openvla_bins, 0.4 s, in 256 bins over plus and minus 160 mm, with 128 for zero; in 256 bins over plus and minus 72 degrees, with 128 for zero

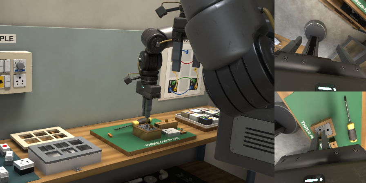R 35 86 1303, -7 97 23, -48 -23 85, 9. L 132 -71 889, -7 97 22, 56 -14 81, 110. Camera 1344, 7 -97 -22

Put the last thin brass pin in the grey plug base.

127 136 129 128 128 128 0 128 128 128 128 128 128 255
